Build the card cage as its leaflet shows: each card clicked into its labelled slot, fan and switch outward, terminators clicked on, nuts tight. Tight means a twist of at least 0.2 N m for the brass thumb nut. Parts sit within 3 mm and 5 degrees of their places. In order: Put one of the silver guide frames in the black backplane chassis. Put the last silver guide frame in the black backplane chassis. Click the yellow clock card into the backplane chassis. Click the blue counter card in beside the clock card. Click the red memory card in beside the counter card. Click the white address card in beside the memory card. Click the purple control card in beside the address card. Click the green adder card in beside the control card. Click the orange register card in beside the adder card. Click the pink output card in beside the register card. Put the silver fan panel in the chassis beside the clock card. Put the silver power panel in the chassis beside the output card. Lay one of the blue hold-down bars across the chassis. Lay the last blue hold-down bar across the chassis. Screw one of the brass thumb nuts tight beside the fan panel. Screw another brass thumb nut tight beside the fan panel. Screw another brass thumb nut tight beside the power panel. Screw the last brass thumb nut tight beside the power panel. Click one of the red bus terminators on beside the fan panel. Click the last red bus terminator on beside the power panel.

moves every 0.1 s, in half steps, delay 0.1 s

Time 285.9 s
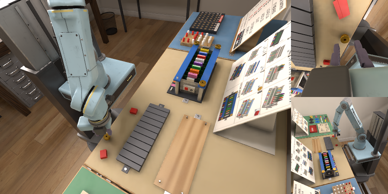C550 R452633321500600500400500497034e453511361

R500528502500500498500
R500532500
R496526499
R496518501
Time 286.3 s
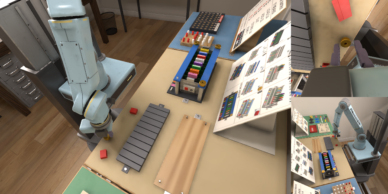C550 R452639321501600500400501497034e453514355

R498508500
hold
R500500500
hold
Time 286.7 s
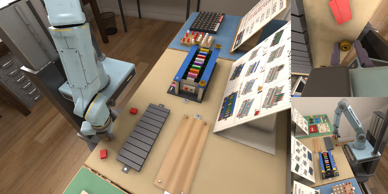C550 R452641321501600500400501497034e453515353

R500500500500500500466
hold
hold
hold
hold
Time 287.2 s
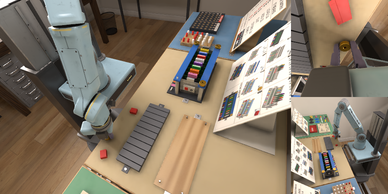C550 R452641321501600500400501497025e453515353

hold
R500498500
R500486500
R500472500
